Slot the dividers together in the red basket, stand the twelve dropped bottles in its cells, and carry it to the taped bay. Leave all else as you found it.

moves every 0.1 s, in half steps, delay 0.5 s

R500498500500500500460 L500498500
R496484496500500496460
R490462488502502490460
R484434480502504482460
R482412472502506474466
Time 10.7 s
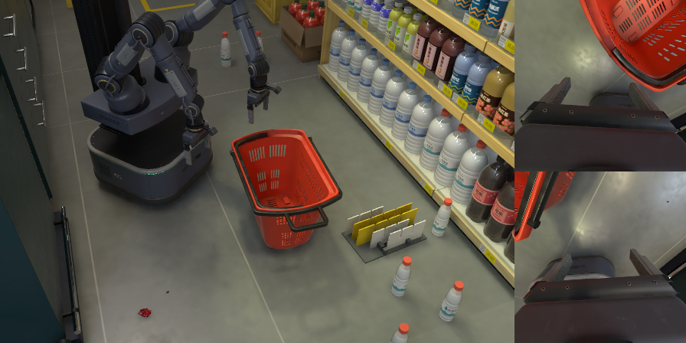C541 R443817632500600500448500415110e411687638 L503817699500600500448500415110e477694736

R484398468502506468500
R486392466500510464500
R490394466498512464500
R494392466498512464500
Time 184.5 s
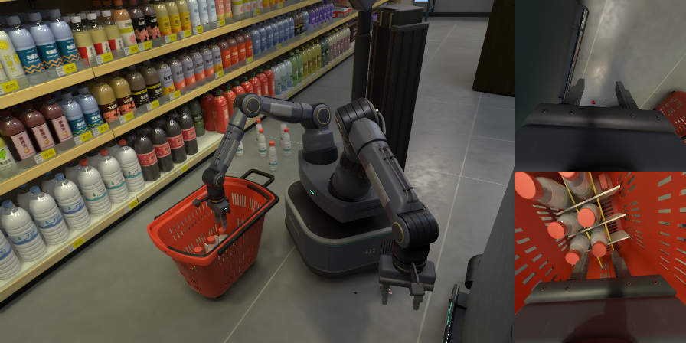C532 R445737531500600500439500579042e482624575 L572684386501600500404500527058e557594457

R525444599501534498500
R525454605498532499500
R525460605500530500500
R527466606500530500500
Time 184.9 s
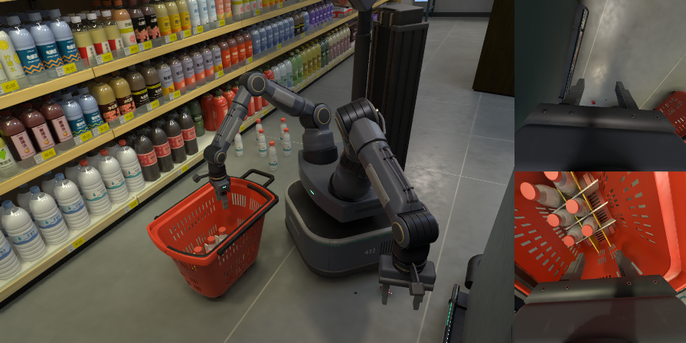C532 R448716544499600500455500589058e488606584 L572684386500600500404500527058e557594457

R527470606501528498500
R527476609501526498500
R529480610500526500500
R529486613500526500500
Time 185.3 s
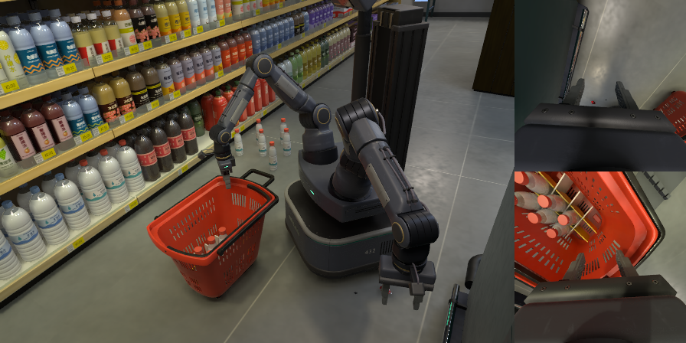C532 R453705565500600499477500597058e496593598 L572684386500600500404500527058e557594456

R529488613501526498500
R529492613501526498500
R529496613500526500500
R530502612500524500500
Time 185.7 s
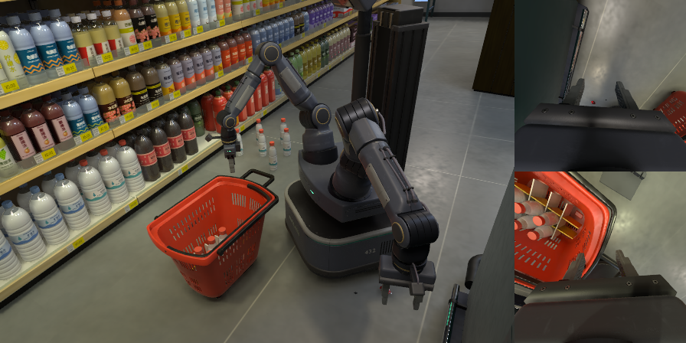C532 R458699586500600500497500600058e505585611 L572684386500600500404500527058e557594456

R531504614500524500500
R529506610500524500500
R530510609503524500500
R530514609503524500500
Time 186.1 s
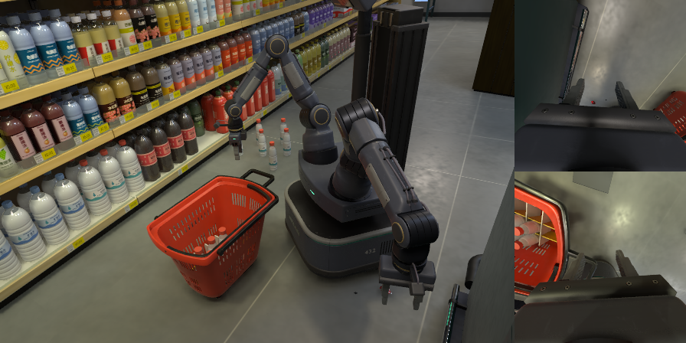C532 R464697607500600500514500599058e514581623 L572684386500600500404500527058e557594456

R530516612500524500500
R530518612500524500500
R530522612500524500500
R531524607500522500500
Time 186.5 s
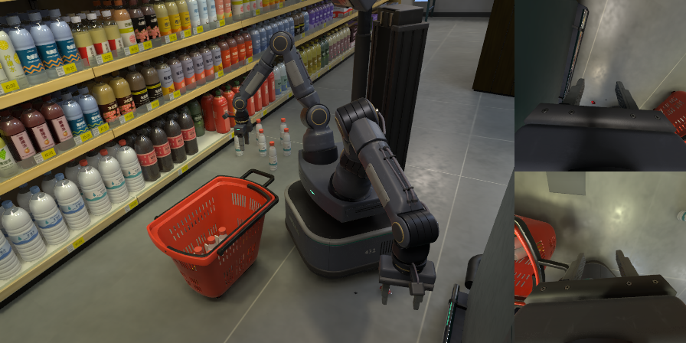C532 R470698633500600499533501594058e520580631 L572684386500600500404500527058e557594456

R531526607500522500500
R531528607502522501500
R532530606502522501500
R532532606500522500500
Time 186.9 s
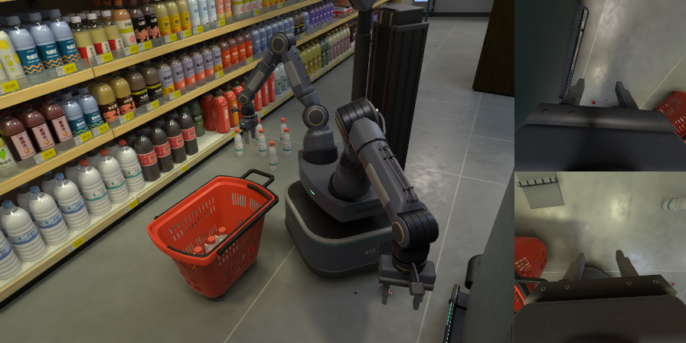C532 R477702655500600500549500587058e521581636 L572684386500600500404500527058e557594456

R532532603501522498500
R532534603501522498500
R532534603502522501500
R534536604502522501500
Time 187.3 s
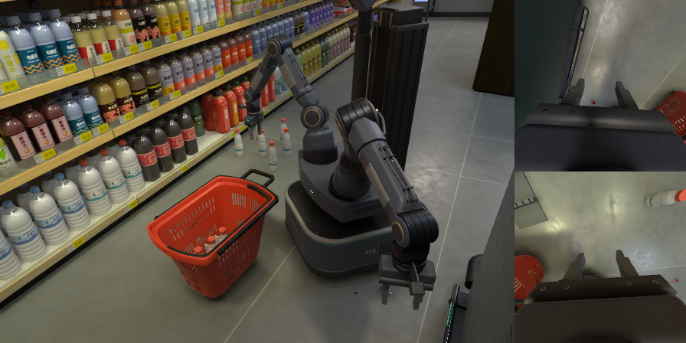C532 R483708678500600500562500578058e518586643 L572684386500600500404500527058e557594456

R535536605502522501500
R533536601500522500500
R535536602500522500500
R533536601502522501500
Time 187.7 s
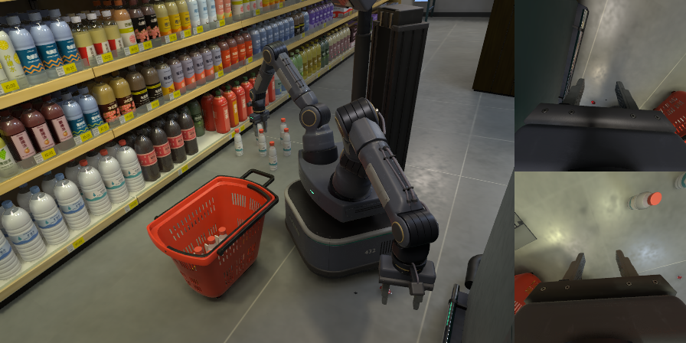C532 R490715699501600500574500568058e513595654 L572683386500600500404500527058e557594456

R536536598502520501500
R529528580500516500500
R523522563500512500500
R512510534502508501500
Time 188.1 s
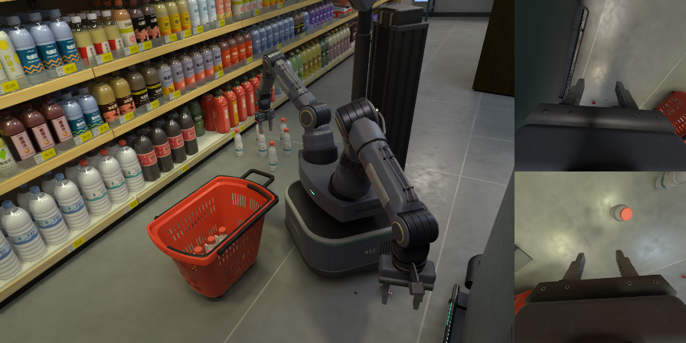C532 R497723721500600500584500555058e512607666 L572683386500600500404500527058e557594456

hold
hold
hold
hold
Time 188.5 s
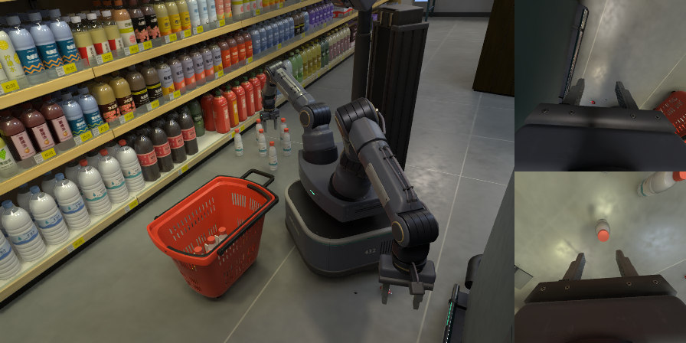C532 R503729739500600499590500544058e514622677 L572683386500600500404500527058e557594456

hold
hold
R498498499
hold
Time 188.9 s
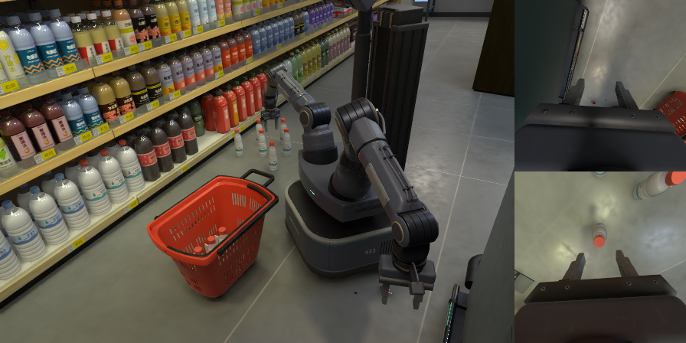C532 R504730742500600500591500541058e515626679 L572683386501600500404501527058e557594456

hold
R502500501
hold
R500512500
R498532499
R498558499
R498580499
R498586499
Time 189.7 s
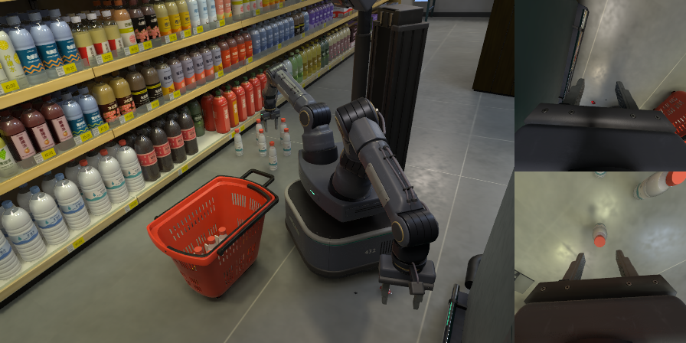C532 R504730742500600500591500541058e515626679 L572683386501600500404501527058e557594456

R501576498
R502552501502500501467
R500538500
R499524502
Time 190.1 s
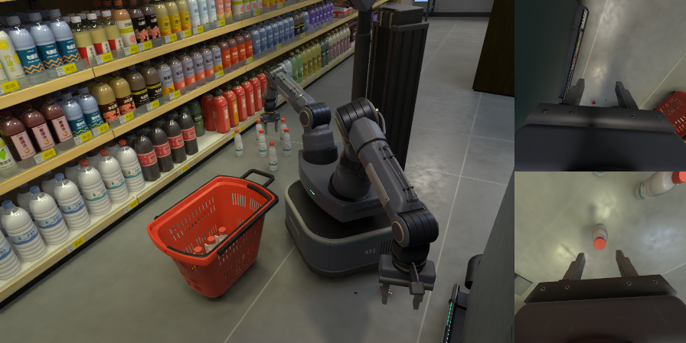C532 R504736742500600500591500541058e514630680 L572683386500600500404500527058e557594456

R500512500
hold
hold
hold
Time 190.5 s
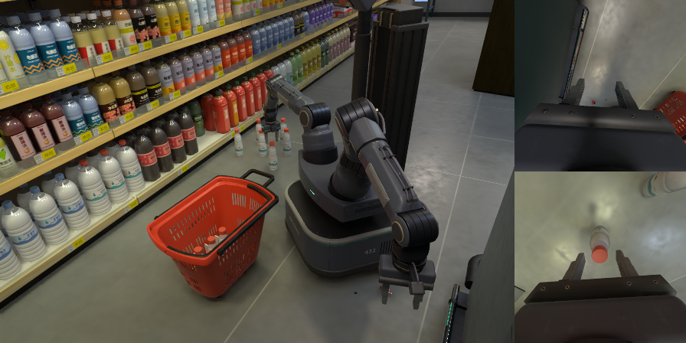C532 R504751741500600500591500541058e514642683 L572683386501600500404501527058e557594456

R500498500498500499494
hold
hold
hold
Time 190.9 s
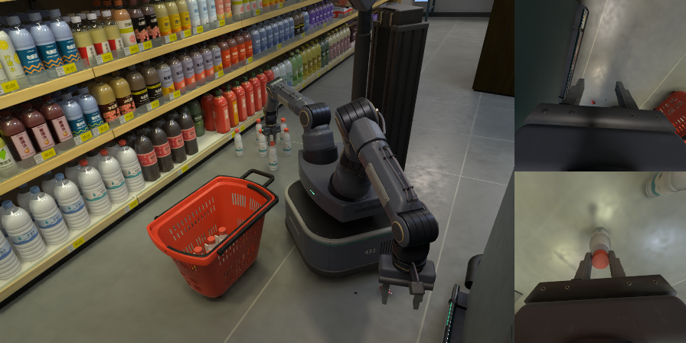C532 R504755742500600500591500541030e514645684 L572683386501600500404501527058e557594456

R501472498
R501444498500498500500
R498416499502486501500
R496404492500472500500
R492398484500462500500
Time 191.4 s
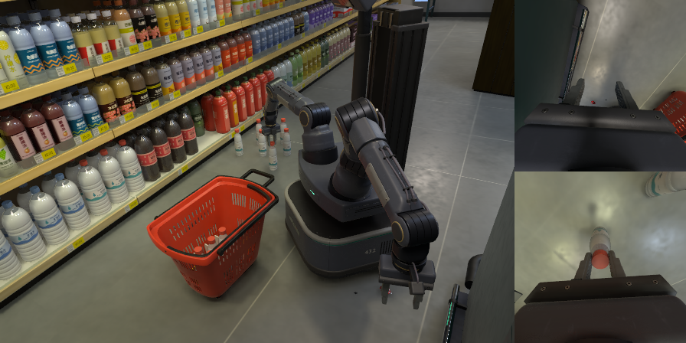C532 R504755742500600500591500541030e514645684 L572683386501600500404501527058e557594456

R488398473500460500500
R485404461500460500500
R482406454500460500500
R480410444500460500500
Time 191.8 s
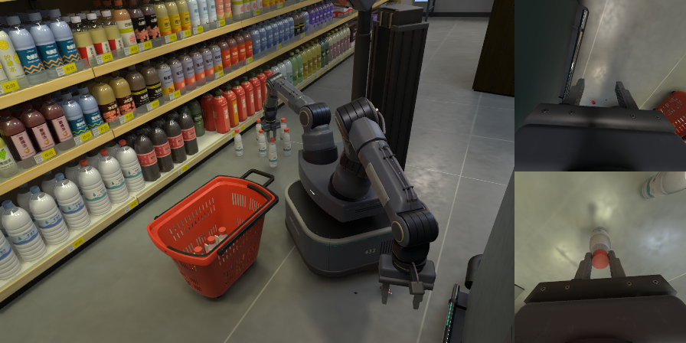C532 R504746741500600500589500545030e514637682 L572683386501600500404501527058e557594456

R477412437497460500500
R475414428497460500500
R473418424500462500500
R472424418500462500500
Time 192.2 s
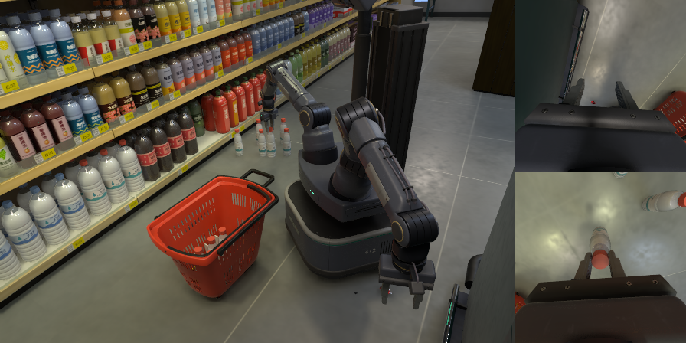C532 R501726736500600501574499567030e515619676 L572683386501600500404501527058e557594456

R473426414498462499500
R474432412498464499500
R473434411499464502500
R473438407499464502500
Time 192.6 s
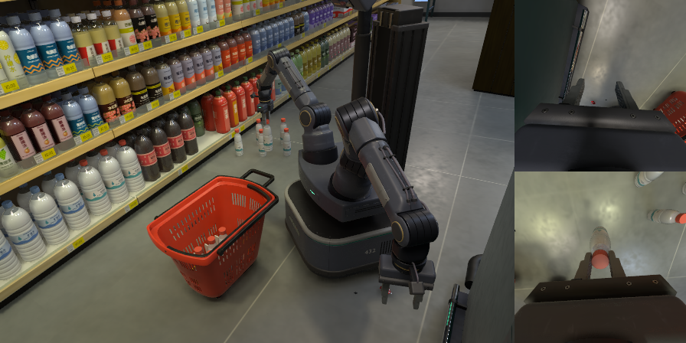C532 R497709723500600500551500586030e518602665 L572683386501600500404501527058e557594456

R473440404500466500500
R473446404500466500500
R473448401498466499500
R475450398497466500500
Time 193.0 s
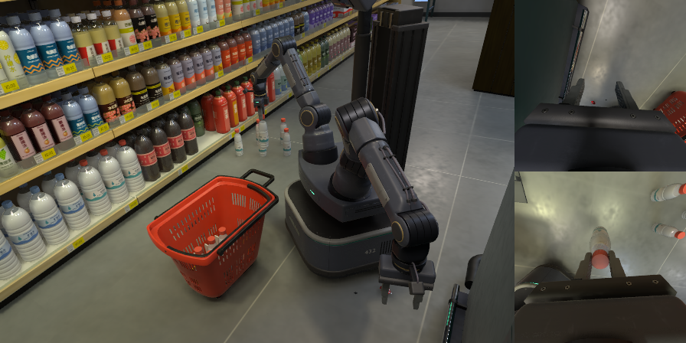C532 R492695708500600500529499596030e525588652 L572683386501600500404501527058e557594456

R477452399499466502500
R476454393499466502500
R477458392498466499500
R479460393498466499500
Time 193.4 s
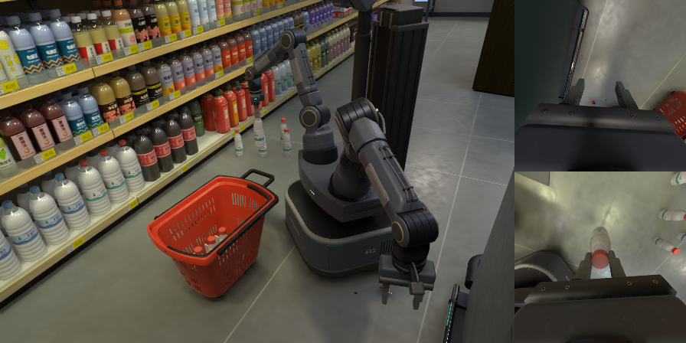C532 R485682686500600501501499600030e534580643 L572683386501600500404501527058e557594456

R480462391500464500500
R480464391499466502500
R480468391497466500500
R483470391498466499500
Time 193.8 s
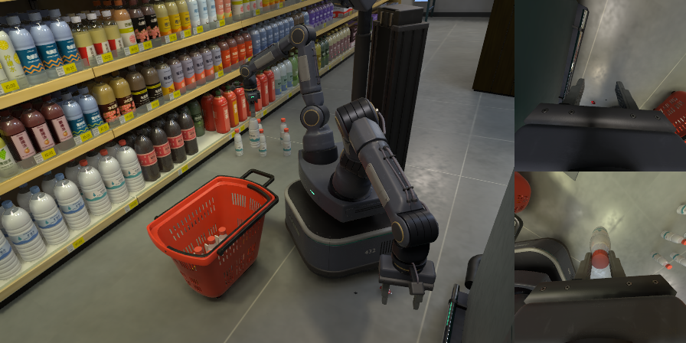C532 R480672664499600501477499597030e544576637 L572683386501600500404501527058e557594456

R484472387500464500500
R485476388499466502500
R487478389499466502500
R486480386498464499500
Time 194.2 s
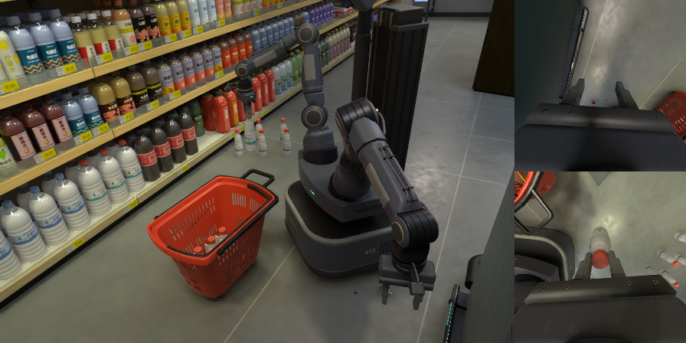C532 R476665642500600501454499589030e548575636 L572683386501600500404501527058e557594456

R489484386498462499500
R489486386497464500500
R492488388499464502500
R492492386500462500500
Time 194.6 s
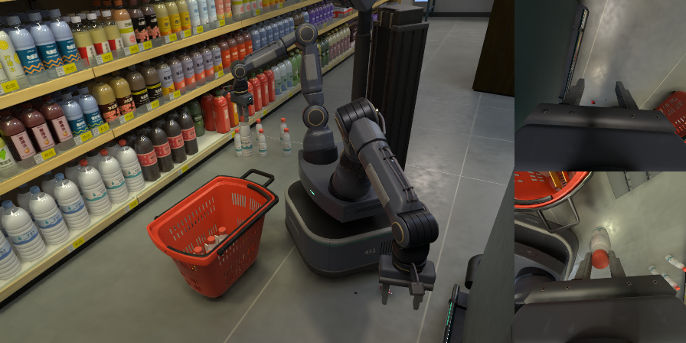C532 R472659619500600501433499575030e544576637 L572684386501600500404501527058e557594456

R494496387500462500500
R495498385499462502500
R498500388497462500500e428522455
R498504390498460499500
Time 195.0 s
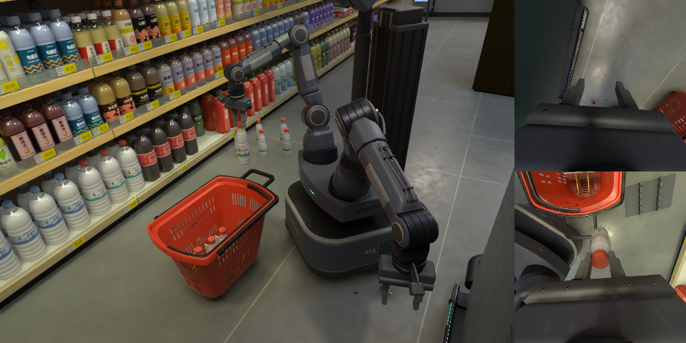C532 R470656595500600500416500555030e534577635 L572684386501600500404501527058e557594456

R498510390498460499500
R500512394499460502500
R501514400499462502500
R502514418499470502500
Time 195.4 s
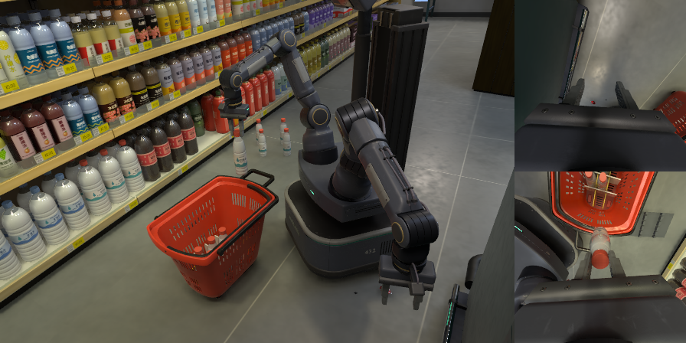C532 R468656572500600501405500530030e520579628 L572684386501600500404501527058e557594456

R502512441499482502500
R500504470499490502500
R500498490
hold
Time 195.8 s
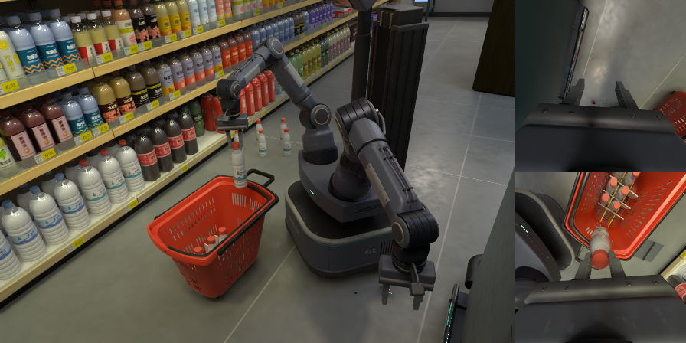C532 R468657551501600500400501506030e506585616 L572684386501600500404501527058e557594456

hold
hold
R500498503
hold
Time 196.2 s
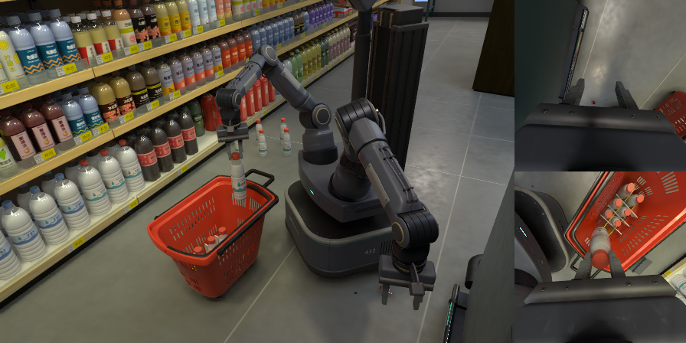C532 R468661535500600500401500486030e500589606 L572684386501600500404500527058e557594457

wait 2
R500524503
R500556503
R499586502
R500600500
R502612501
R502616501
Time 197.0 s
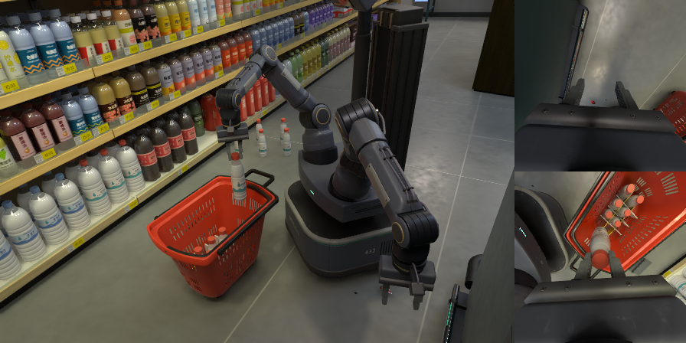C532 R468661535500600500401500486030e500589606 L572684386500600500404500527058e557594457

R502612501e458546476
R502612501e458550473
R500612503
R502608501
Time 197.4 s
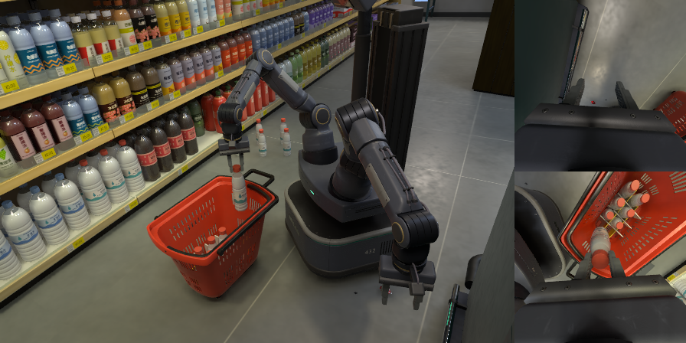C532 R468674535500600500401500486030e496592604 L572684386500600500404500527058e557594457

R500590500
R500576500500500500500
R500572500
R502582501
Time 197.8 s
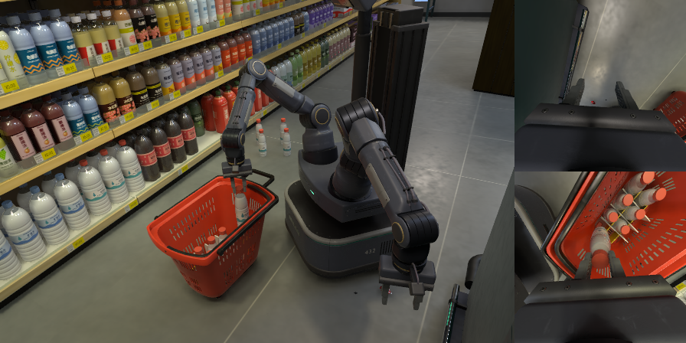C532 R468698535500600500401500486030e488601599 L572684386500600500404500527058e557594456

R502584501
R500580500
R499560502
R499536502500500500512
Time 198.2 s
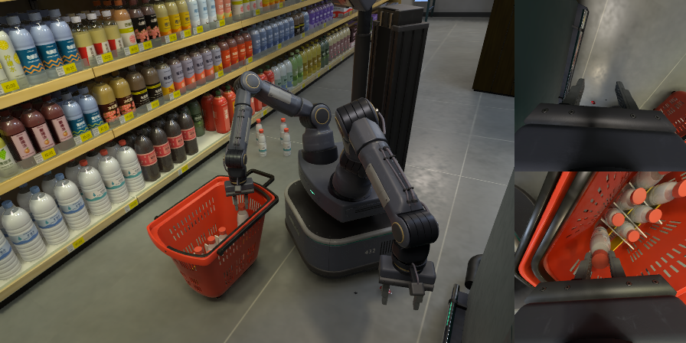C532 R468722535500600500401500486030e482611592 L572684386500600500404500527058e557594456

R500512500
hold
hold
hold
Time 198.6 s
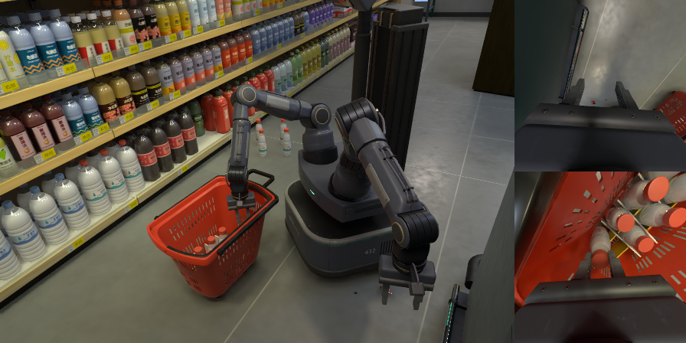C532 R468739535500600500401500486030e478622586 L572684386500600500404500527058e557594456

hold
R500472500 L481500521500508500500
R499444502500502500516 L457502543500516500500
R496420505499508502500 L434504566500522500500
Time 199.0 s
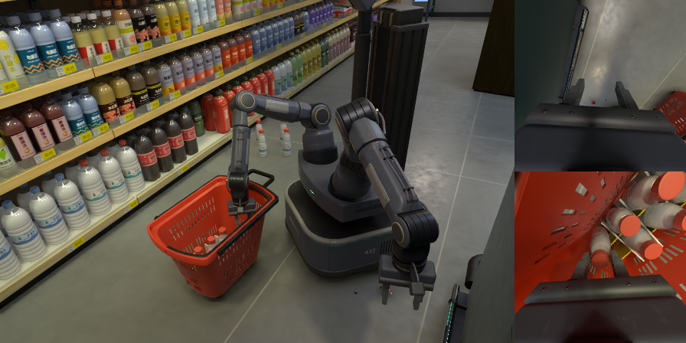C532 R468744535500600500401500486042e477625584 L572684386500600500404500527058e557594456

R493416512500514500500 L424506576500526500500
R483414525500524500500e517448551 L416508584500530500500
R474422541498532499500 L417508582500530500500
R462424556500538500500 L414508585502530501500
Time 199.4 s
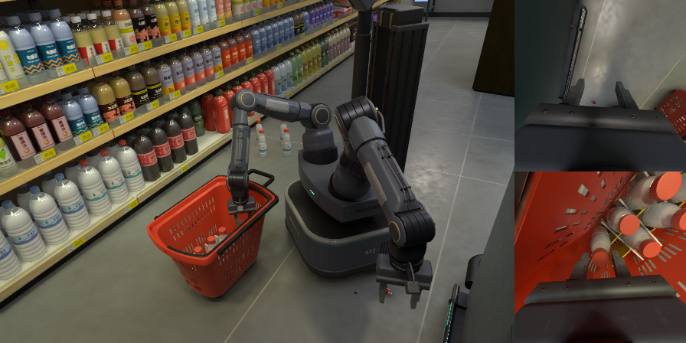C532 R468741535500600500401500486042e477624584 L569684388500600500405500530058e557593457

R456430564500536500500 L418508581502530501500
R451436573500536500500 L417508582500530500500
R449444579500534500500 L420508582500530500500
R448452584501532498500 L420508582502530501500e488490529
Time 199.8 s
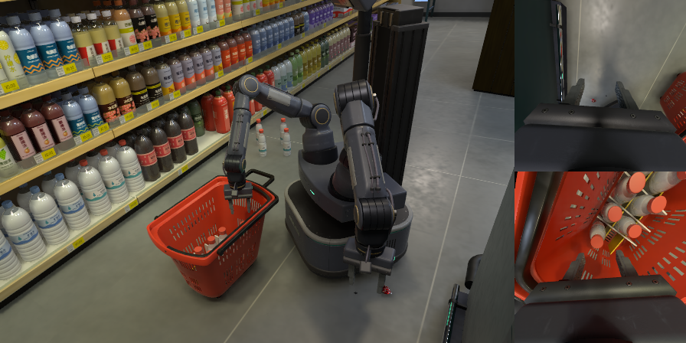C532 R466726538500600500400500496058e481613592 L556685401501600500411501545058e557585468

R446458587501532498500 L417508582502530501500
R445466589500532500500 L417508582500530500500
R445472591500532500500 L417508582500530500500
R445480594500532500500 L417508582500530500500
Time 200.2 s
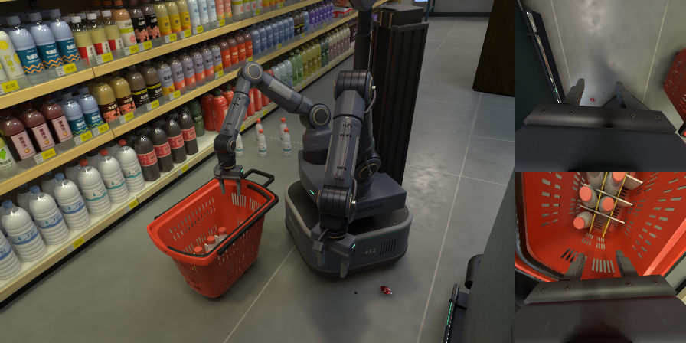C532 R456710553500600500403500525058e485604605 L536688421501600500425501566058e559580477

R445486594500532500500 L418508581502530501500
R444492596502534501500 L417508582500530503500
R445496594502534501500 L417508582500528503500
R444500596500534500500 L416510584502530501500
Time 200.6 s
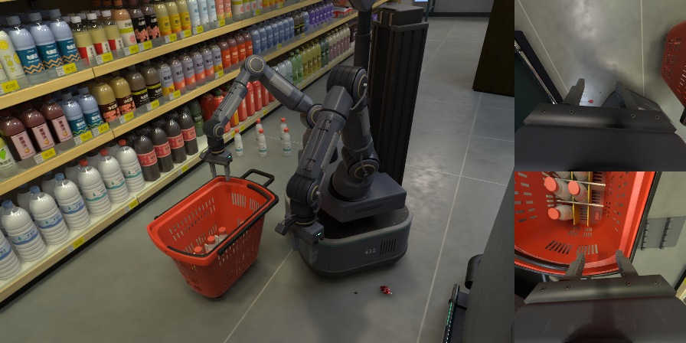C532 R444702571500600500412500547058e489600616 L519690438501600500441501581058e556579482

R445504591500532500500 L417510582500530500500
R454504573502526501500 L418508581500530500500e445518536
R467500553502520501500 L417508582502530501500e445520539
R482498527 L416508580502530501500
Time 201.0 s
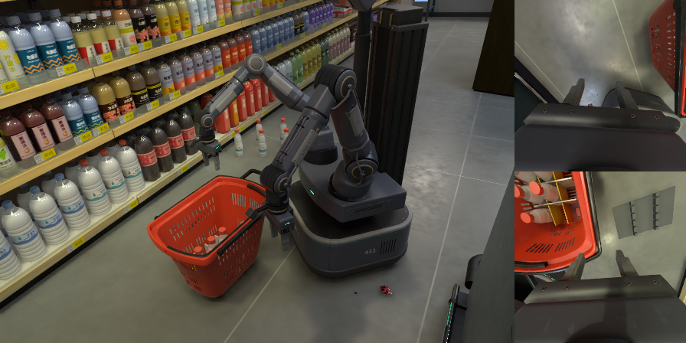C532 R433700590500600500425500567058e490600624 L501692455500600500460500591058e549579487

L415508581502530501500
R500498500 L418508581499530502500
L418510581499530502500
L418510581502530501500
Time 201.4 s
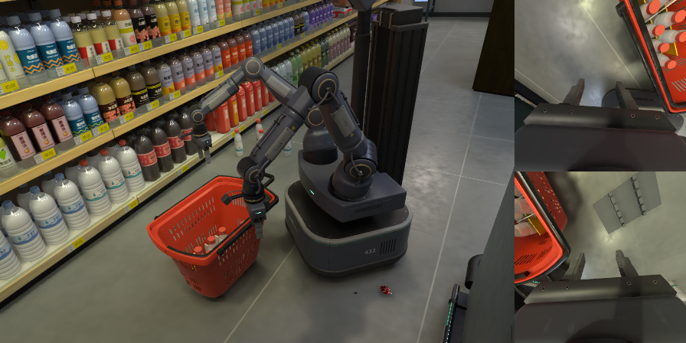C532 R422700607500600500441500581058e488604629 L484694472501600500480501598058e538582494

L418510581502528501500
L418508581502528501500
L417508582500530500500
L418508581500530500500
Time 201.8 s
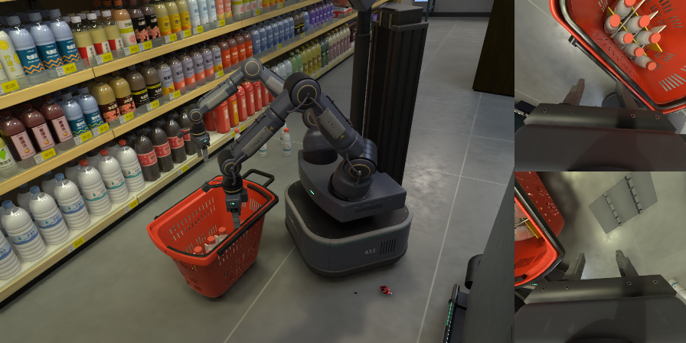C532 R421700610500600500443500582058e487605630 L468696487501600500499500600058e527588501

L422508576500528503500
L433506564500524503500
L449504549502518501500
L475502526502510501500
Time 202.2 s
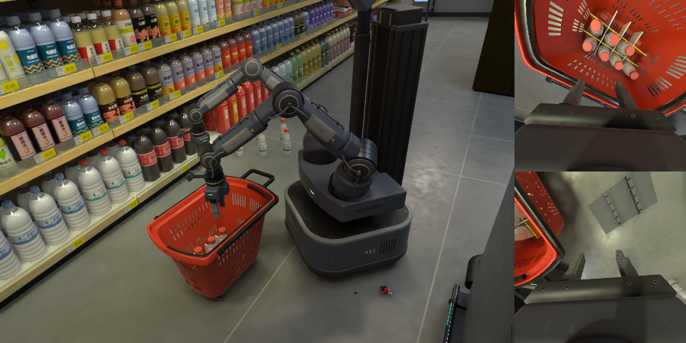C532 R421700610500600500443500582058e487605630 L449698506501600500522500597058e517596509

L491500508
hold
hold
hold
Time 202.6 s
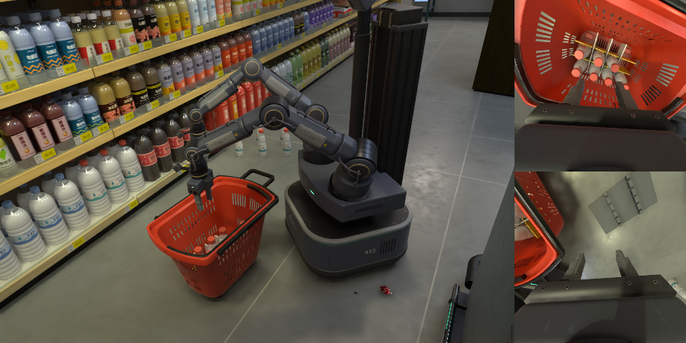C532 R421700610500600500443500582058e487605630 L434700521501600500540500591058e507609516

hold
R501498498 L502498497
hold
hold
R501498498
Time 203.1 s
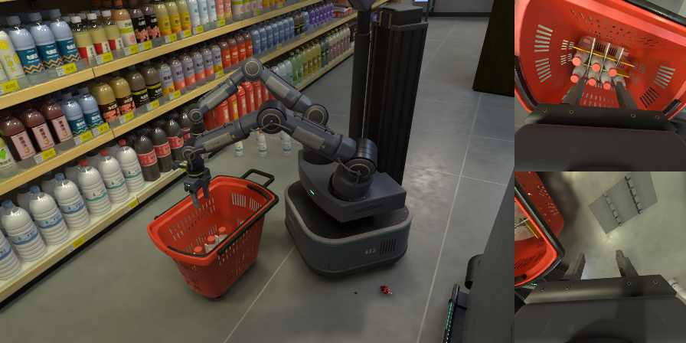C532 R421700610500600500443500582058e487605630 L431700523500600500543500590058e504613517

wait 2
B500498497
B500493488
B499485475
B499477461
B498470449
B498464439
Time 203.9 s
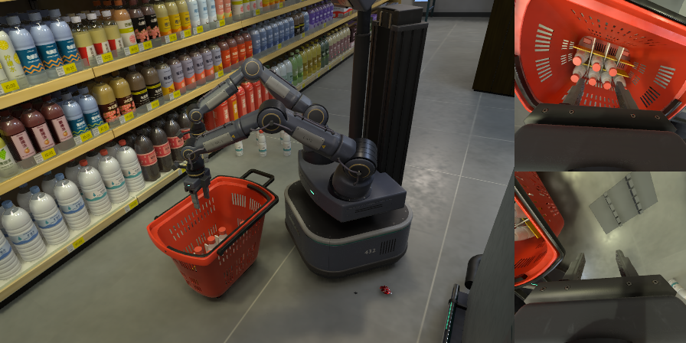C532 R421700609500600500443500582058e487605630 L432700523500600500543500590058e505613517

B497459431
B496456425
B495454421
B496454421
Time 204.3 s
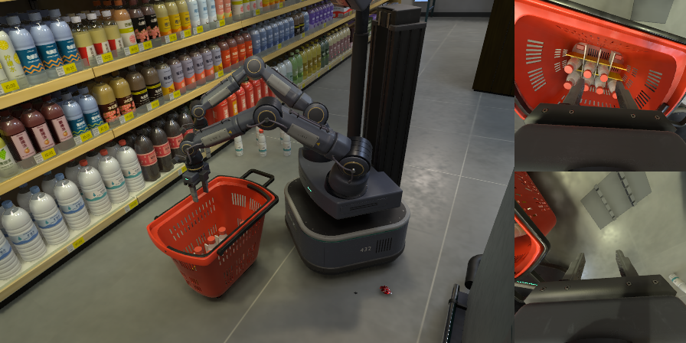C532 R423700625500600501449500586058e491605641 L428700538500600501549499587058e501613527

B496455422
B496457427
B497462434
B498467443
